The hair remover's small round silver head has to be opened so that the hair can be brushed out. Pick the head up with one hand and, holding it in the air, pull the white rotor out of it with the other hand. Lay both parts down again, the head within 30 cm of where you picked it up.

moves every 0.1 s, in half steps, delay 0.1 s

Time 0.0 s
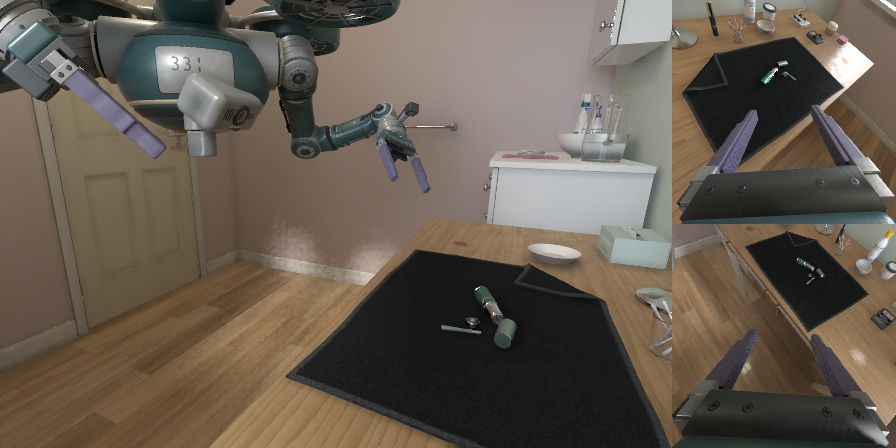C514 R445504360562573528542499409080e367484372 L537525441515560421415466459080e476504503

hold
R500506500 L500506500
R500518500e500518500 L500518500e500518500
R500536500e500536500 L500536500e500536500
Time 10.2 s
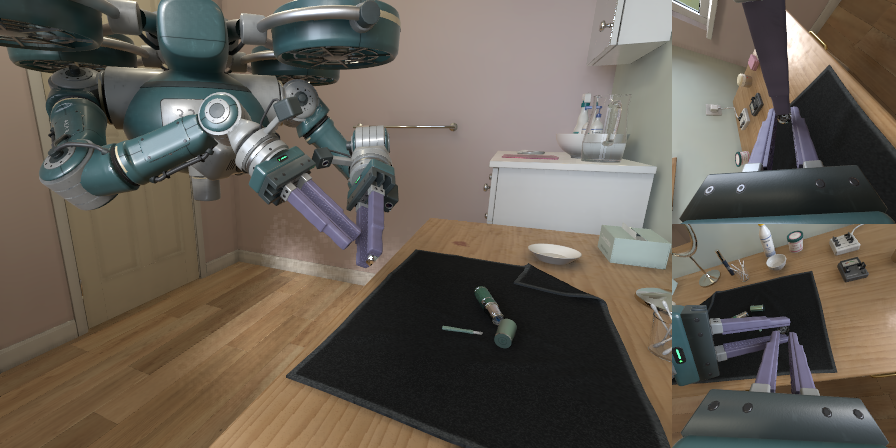C514 R503532363572563472445527421013e407513381 L507537360493557418458573555020e516527459

L500500500
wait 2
R502502499
R506506498
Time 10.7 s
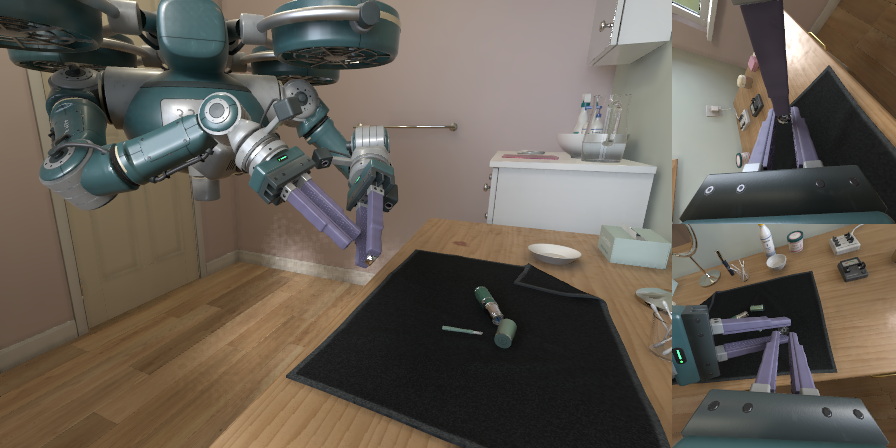C514 R503532363572563472445528421013e407513381 L507537360493557418459573555020e516527459

R508508498
R510508497
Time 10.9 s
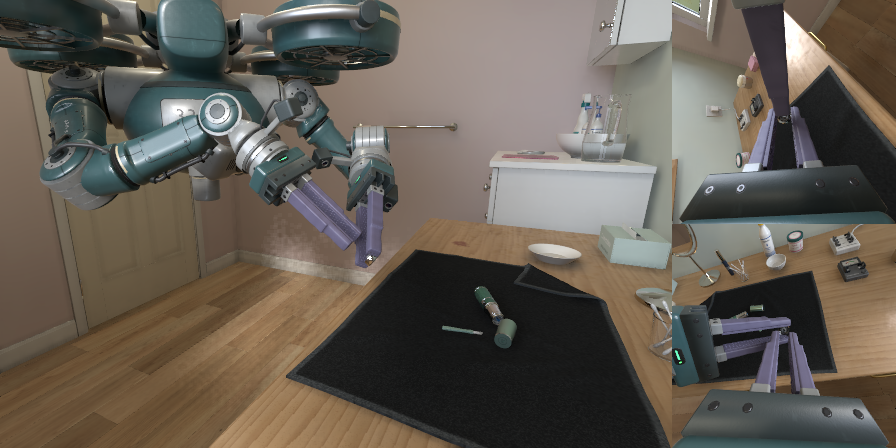C514 R503532363572563472445528421013e407513381 L507537360493557418459573555020e516527459

R509506495
R509506495
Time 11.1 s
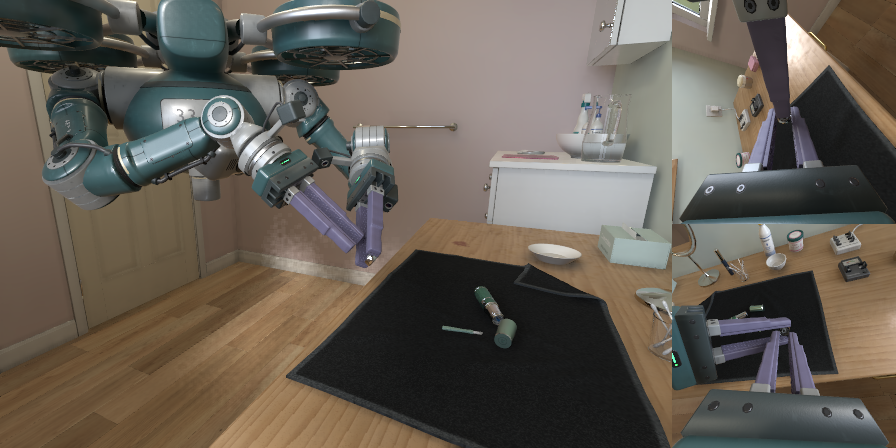C514 R504533363572563472445528421013e408513381 L507537360493557418459573555020e516527459

R507506496
R508508498
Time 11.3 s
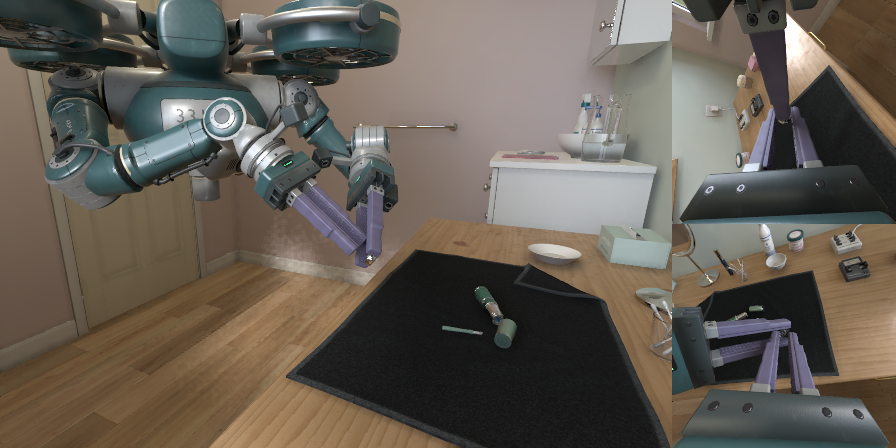C514 R505534362572563472445528421013e409513382 L507537360493557418459573555020e516527459

R508508498
R510508497
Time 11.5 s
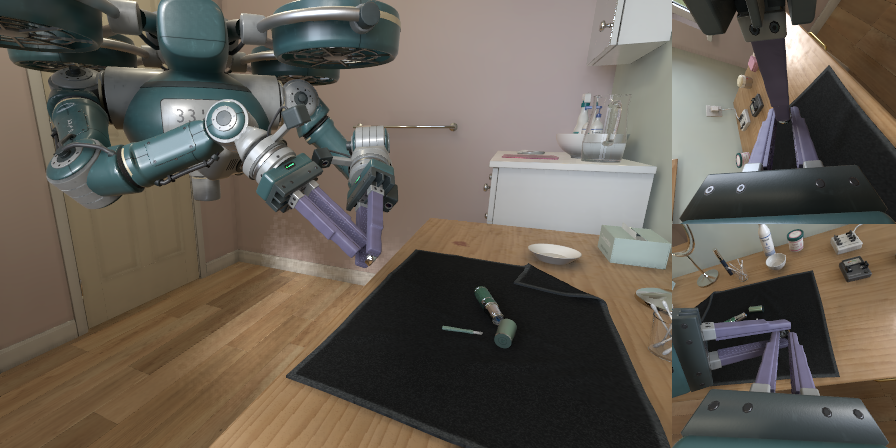C514 R505534362572563472445528421013e409513382 L507537360492557418459573555020e516527459

R510506497
R510506497
